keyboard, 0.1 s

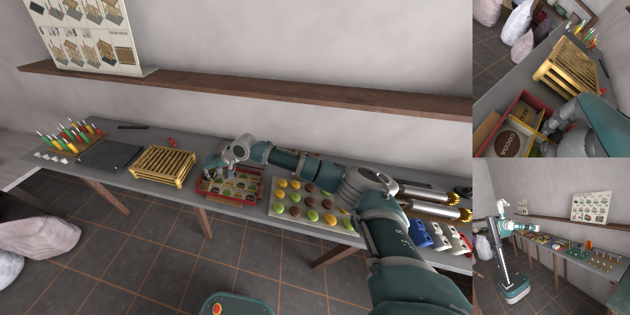R -96 521 392, -8 100 3, -96 -9 25, 0, tips 15 39 124, 24 52 125, 6 53 125, -10 42 56, -22 42 51. Base. Head 9 46. Camera 543, 0 72 70, 100 0 0

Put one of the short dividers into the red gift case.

> thumb 0 -1 0
